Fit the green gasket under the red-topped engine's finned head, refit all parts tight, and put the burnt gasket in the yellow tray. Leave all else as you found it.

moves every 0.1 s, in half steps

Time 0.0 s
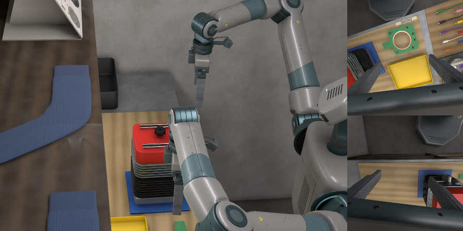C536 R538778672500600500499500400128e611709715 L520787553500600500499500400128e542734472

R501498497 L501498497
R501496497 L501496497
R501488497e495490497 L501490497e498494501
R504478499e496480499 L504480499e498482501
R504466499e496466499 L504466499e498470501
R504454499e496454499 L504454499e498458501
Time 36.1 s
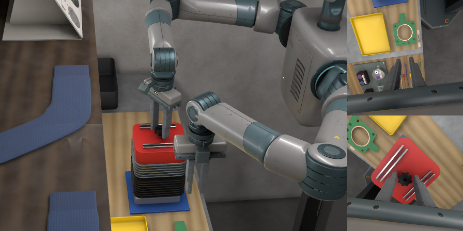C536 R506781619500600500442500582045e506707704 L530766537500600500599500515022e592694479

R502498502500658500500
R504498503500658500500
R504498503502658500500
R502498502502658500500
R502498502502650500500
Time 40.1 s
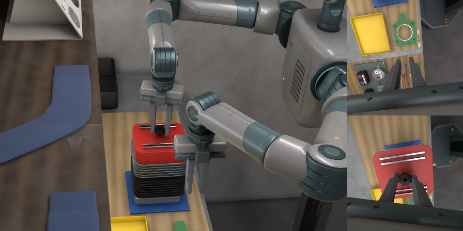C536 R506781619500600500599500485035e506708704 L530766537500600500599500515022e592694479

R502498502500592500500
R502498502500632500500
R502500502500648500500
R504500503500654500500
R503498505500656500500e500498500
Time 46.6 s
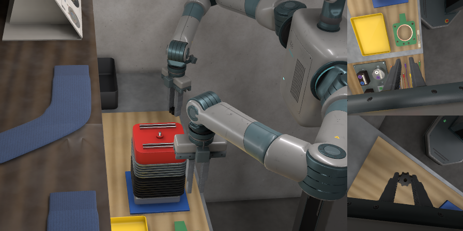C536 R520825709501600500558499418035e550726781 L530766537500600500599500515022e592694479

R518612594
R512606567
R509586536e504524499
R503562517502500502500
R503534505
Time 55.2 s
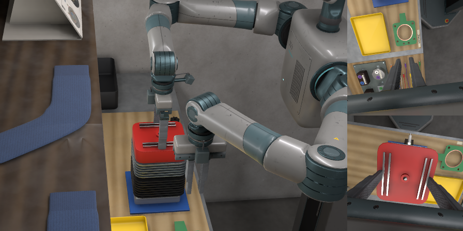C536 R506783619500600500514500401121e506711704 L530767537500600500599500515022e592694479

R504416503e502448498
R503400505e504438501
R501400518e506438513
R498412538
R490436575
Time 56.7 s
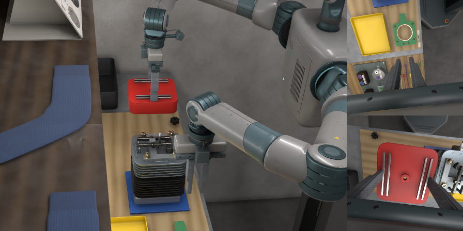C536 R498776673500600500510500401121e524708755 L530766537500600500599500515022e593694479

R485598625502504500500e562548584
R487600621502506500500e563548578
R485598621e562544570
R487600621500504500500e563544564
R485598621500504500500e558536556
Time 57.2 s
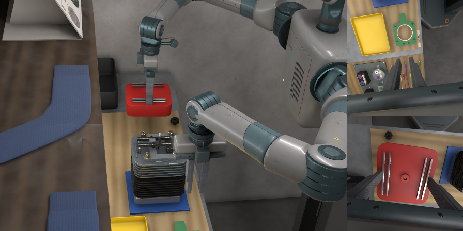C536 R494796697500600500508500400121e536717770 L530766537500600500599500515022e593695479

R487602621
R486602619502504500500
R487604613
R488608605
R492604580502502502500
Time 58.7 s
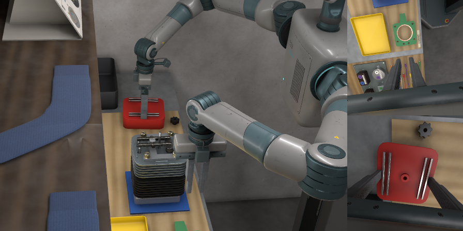C536 R490833726500600500505500400128e548730779 L530766537500600500599500515022e592694479

hold
hold
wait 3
R502478500
R502454498500502500500e499476504
R505422481500516500500
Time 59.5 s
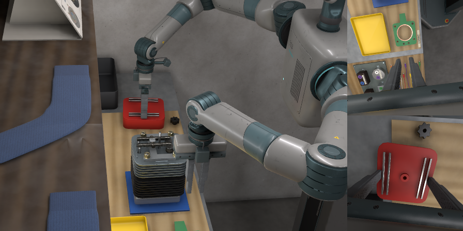C536 R490831726500600500505500400128e548729779 L530766537500600500599500515022e592694479

R512404459500534500500
R521398426500560500500
R527400401500584500460
R532406384500602498460
R533412378500612498460
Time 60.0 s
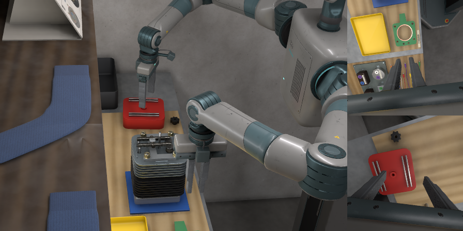C536 R493813713499600500466500406088e545724778 L530766537500600500599500515022e592694479

R533418376500618498460e438486444
R533420376500618500460e434480439
R533420376500620500477
R535422378500618500500
R533420378500620498500
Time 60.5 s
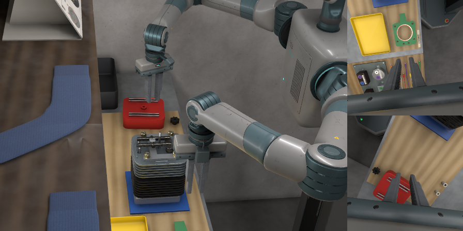C536 R499798689500600501410500457025e533720766 L530766537500600500599500515022e592695479

R533422378500618498500
R534424374498620500500
R536426370500622500500e431468396
R537430368500622500500
R537438364500624500500
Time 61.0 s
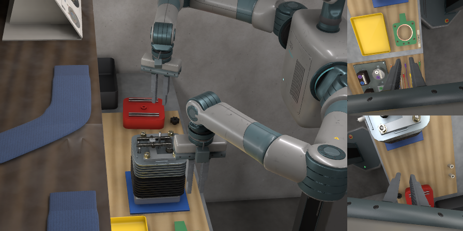C536 R505783664500600500406500535025e520715748 L530766537500600500599500515022e592695479

R538446360500624500500
R538458356500626500500
R539470352500626500500
R542480347498628500500
R543490341498630502500
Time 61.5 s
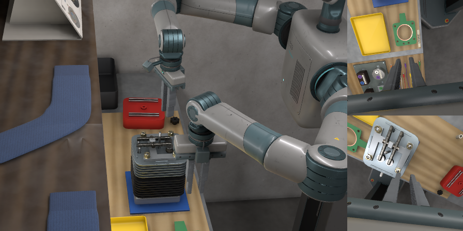C536 R512776636501600500463500593025e509711721 L530766537500600500599500515022e592695479

R542500343500628502500
R538516358500612502500
R532532384500590500500
R524544425498558500500
R514546462
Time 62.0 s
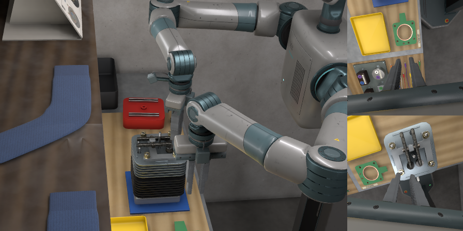C536 R519779609500600501532499595025e506713694 L530767536500600500599500515022e592695479

R506534487
hold
hold
hold
hold
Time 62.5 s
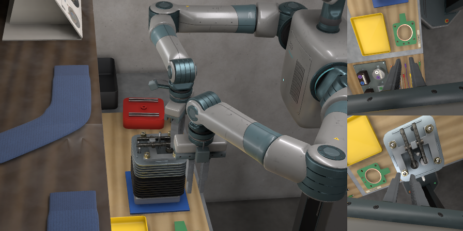C536 R519783607500600500537500593025e506716692 L530766537500600500599500515022e592695479

hold
hold
R501522504500502502500
R501542504
R501556504e502528498
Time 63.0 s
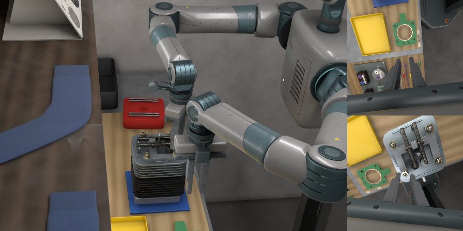C536 R519786607500600500537501593025e506717692 L530766537500600500599500515022e592695479

R502552502e502528498
R502534502
R504520503500502500475
hold
hold
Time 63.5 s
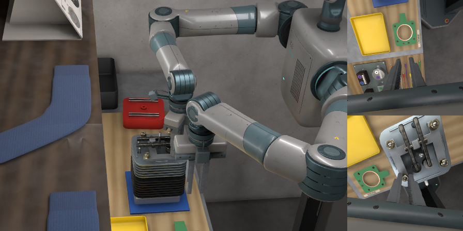C536 R519793607499600500538501592016e506720692 L530767537500600500599500515022e592694479

R503500505500500500500
R503500505500492500500
R503500505500452500500
R503500505500406500500
R503500505500368500500
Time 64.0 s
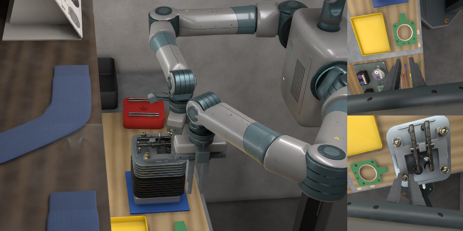C536 R519793607500600499512501599016e506720692 L530766537500600500599500515022e592694479

R503500505500350500500
R503500505500342500500
R503500505500340500500
R503500505500338500500
R503500505500338500500e499484496
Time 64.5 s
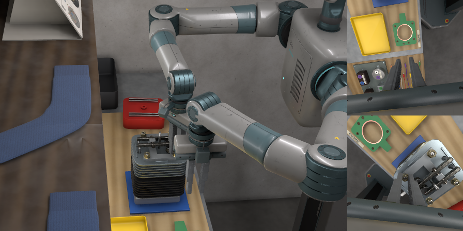C536 R519793607500600499421500561016e506718691 L530766537500600500599500515022e592694479

R503500505500338500500
R503500507498340500500
R503500507500340500500
R503500507500340500500
R503500507500338500500
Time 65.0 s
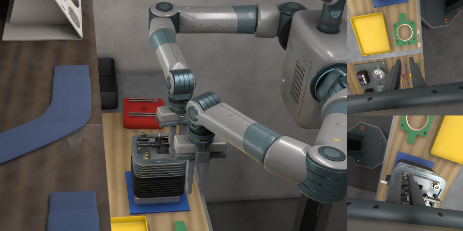C536 R520792607501600499408500460016e506716691 L530766537500600500599500515022e592695479

R501500506500338500500
R501500506500338500500e501490494
R501500506500340500500
R501500506500340500500
R501500506500340500500
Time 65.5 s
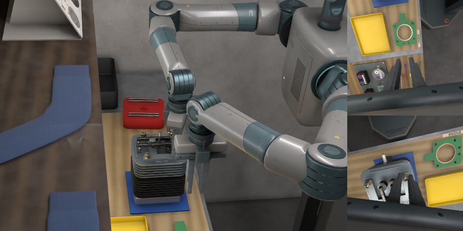C536 R520792607501600500490500401016e506714691 L530766537500600500599500515022e592693479

R501500506500338500500
R501500506500338500500
R501500504500338502500
R501500504500338502500
R501500504500338502500
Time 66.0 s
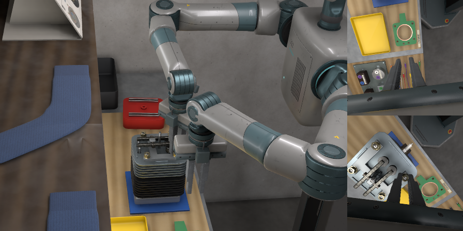C536 R520792607500600501582500443016e506713690 L530766537500600500599500515022e592693479

R501500504500346500500
R501500504500386500500
hold
hold
hold
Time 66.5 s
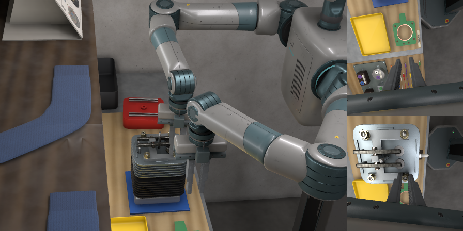C536 R519792607500600501600500499016e506713690 L530766537500600500599500515022e592693479

R501500504500496500500
hold
hold
R501500504500546500510
R501500504500592500509
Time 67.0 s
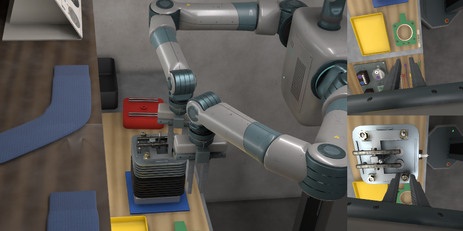C536 R519793607500600501600500491026e506713690 L530766537500600500599500515022e592693479

R502498502500632500500
R502496502500648500500
R504496503500652500500
R504498503500654500500
R504498503500656500500
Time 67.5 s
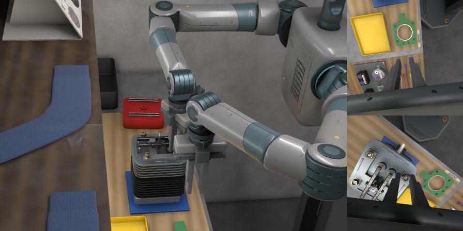C536 R519792607500600501549500413025e506715691 L530766537500600500599500515022e592693479

R504498503500656500500e500506500
R502498502500656500500
R502498502500656500500
R502498502500656500500
R502498502500656500500
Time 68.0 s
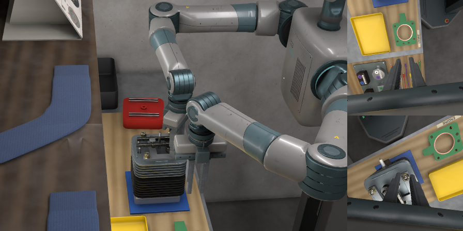C536 R519792607501600500449500414025e506716691 L530766537500600500599500515022e592694479

R504498503500656500500
R504498503500656500500
R502498502500656500500
R502500502500656500500
R502500502500656500500
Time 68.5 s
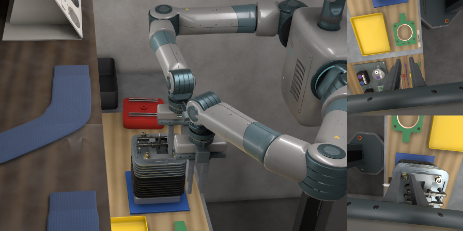C536 R520792607501600500400501501025e506719692 L530766537500600500599500515022e592694479

R502500502500656500500e500508500
R502498502500654500500
R502498502500654500500
R502496502500656500500
R502498502500656500500
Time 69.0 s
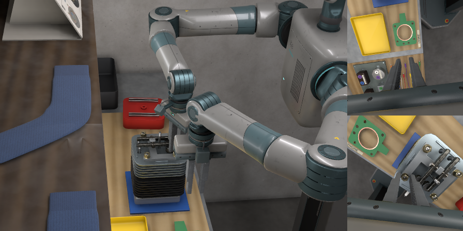C536 R519792607500600499449501586025e506720692 L530766537500600500599500515022e592694479

R502498502500656500500
R501500504502656500500
R501500504502652500500
R502498502502618500500
R502498502500570500475
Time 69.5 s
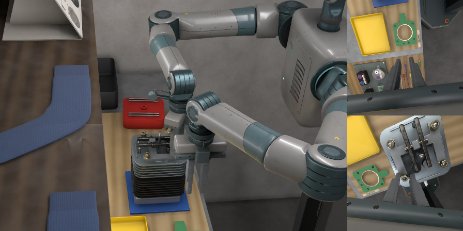C536 R519793607500600500541500591025e507724692 L530766537500600500599500515022e592694479

R502498502500496500500
R503498505500430500500
R503498505500380500500
R503498505500356500500
R503498505500346500500
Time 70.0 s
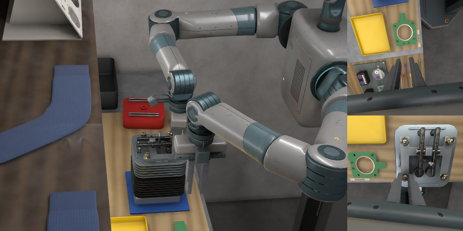C536 R519792607500600500490500600016e507723692 L530767537500600500599500515022e592694479

R503498505498344500500e500484502
R503498505498344500500
R503498505498344500500
R503498505500342500500
R503498505500342500500
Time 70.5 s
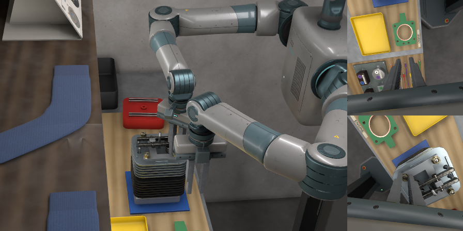C536 R519792607500600499409501542016e506720692 L530766537500600500599500515022e592693479

R503498507500342500500
R503498507500342500500
R503498507500342500500
R503498507500342500500
R501498506500344500500
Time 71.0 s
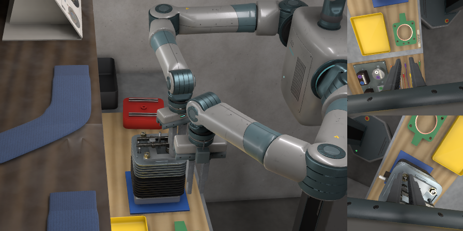C536 R520792607501600500418501443016e506718692 L530767537500600500599500515022e592693479

R501498506500344500500
R501498506500342500500
R501498506500342500500e499482492
R501498506500342500500
R501498506500342500500
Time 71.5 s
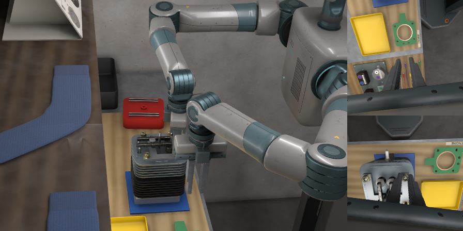C536 R520792607501600501508500400016e506715691 L530767537500600500599500515022e592693479

R501498506500342502500
R501498504500342502500
R501498504500344500500
R501498504500344500500
R501498504500344500500
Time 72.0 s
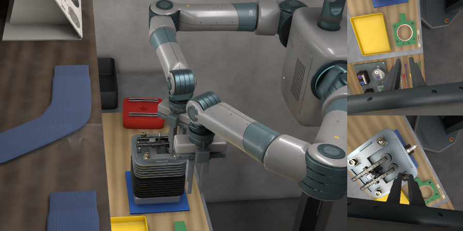C536 R520792607500600501590500456016e506714690 L530766537500600500599500515022e592693479

R501498504500372500500
R501498504500416500500
hold
hold
hold
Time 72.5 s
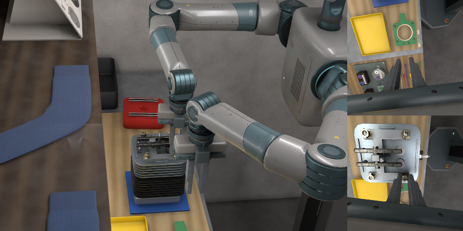C536 R519792607500600501600500502016e506713690 L530766537500600500599500515022e592693479

hold
R501498504500508500510
R501498504500546500509
R502498502500592500500e500504500
R502498502500628500500
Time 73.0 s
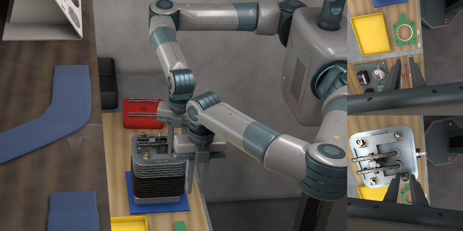C536 R519792608500600501597500475025e506713690 L530766537500600500599500515022e592693479

R502498500500646500500
R504500501500652500500
R504500503500656500500
R504498503500656500500e500504498
R503498505500656500500
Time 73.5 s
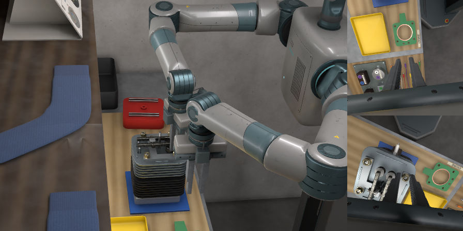C536 R519792607501600501530501405025e506715691 L530767537500600500599500515022e592693479

R504498503500656500500
R504498503500656500500
R502498502500656500500
R502498502500656500500
R502498502500656500500
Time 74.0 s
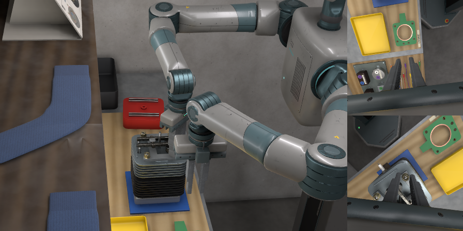C536 R520792607501600500441501419025e506716691 L530766537500600500599500515022e592693479

R502498502500656500500
R502498502500656500500
R502498502500654500500
R502498502500654500500
R502498502500656500500
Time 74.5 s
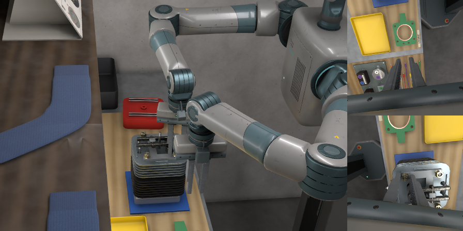C536 R519792607501600499402501520025e506719692 L530766537500600500599500515022e592693479

R502498502500656500500e501508496
R502498502500656500500
R502498502500656500500
R502498502500656500500
R502498502502656500500
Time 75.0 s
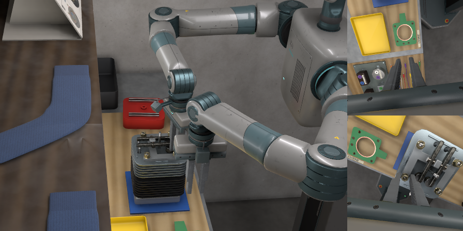C536 R519792607500600499467501595025e506721692 L530766537500600500599500515022e592694479

R501500504502656500500
R502500502502652500500
R502500502500618500500
R502498502500570500475
R502498502500496500500
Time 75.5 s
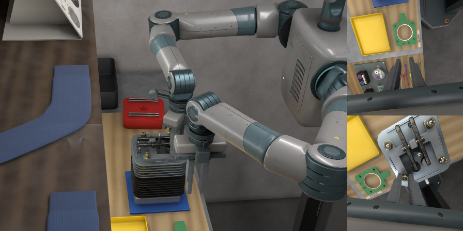C536 R519792607500600500545500589016e507724692 L530766537500600500599500515022e592694479

R503498505500430500500
R503498505500380500500
R503498505500356500500
R503498505500348500500e498478498
R503498505498346500500
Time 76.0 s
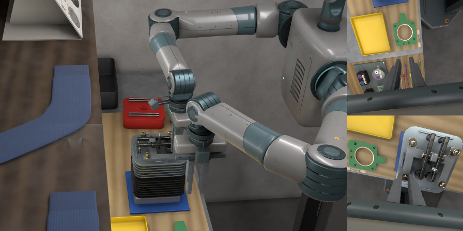C536 R519792607500600500469500595016e507722692 L530766537500600500599500515022e592694479

R503498505498344500500
R503498505498344500500
R503498505500342500500
R503498505500344500500
R503498507500344500500
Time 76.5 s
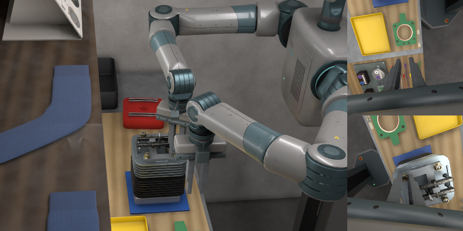C536 R519792607500600499402501522016e506719692 L530766537500600500599500515022e592694479

R503498507500344500500
R503498507500342500500
R503498507500342500500
R501498506500342500500e499484494
R501498506500344500500
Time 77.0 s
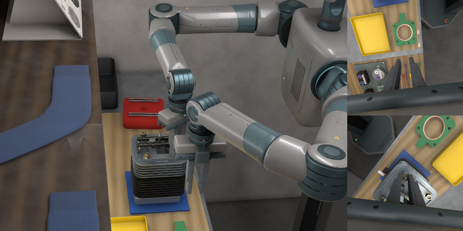C536 R520792607501600500432500427016e506717691 L530767537500600500599500515022e592694479

R501498506500344500500
R501498506500344500500
R501498506500344500500
R501498506500344500500
R499498506500344502500e501490496
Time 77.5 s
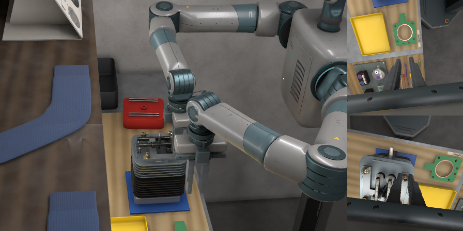C536 R520792607501600501528500404016e506715691 L530766537500600500599500515022e592694479

R499498504500342502500
R499498504500342500500
R499498504500344500500
R499498504500344500500
R501498504498374500500
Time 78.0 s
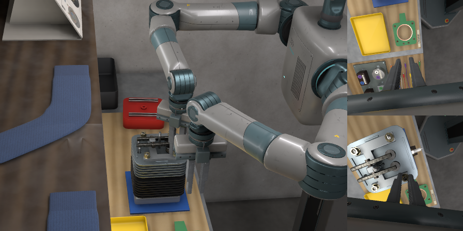C536 R520792607500600501597500475016e506713690 L530766537500600500599500515022e592693479

R501498504498418500500
R501498504500460500500
hold
hold
hold
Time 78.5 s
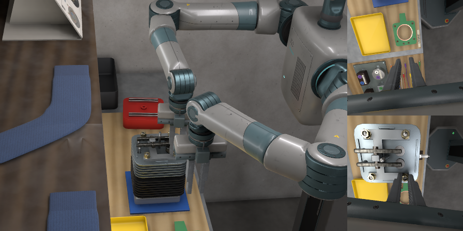C536 R519792607500600501600500501016e506713690 L530766537500600500599500515022e592693479

R501498504500508500510
R501498504500546500509
R502498502500590500500
R504498503500628500500
R504498501500646500500e500506498
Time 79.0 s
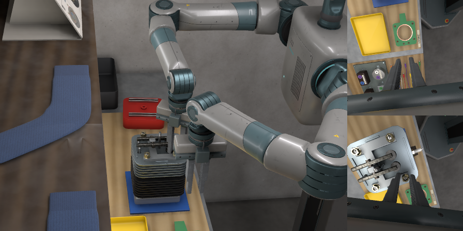C536 R519792608500600501590500457025e506714691 L530766537500600500599500515022e592693479

R504498501500652500500
R502498502500654500500
R502498502502656500500
R502498502502656500500
R504498503500656500500
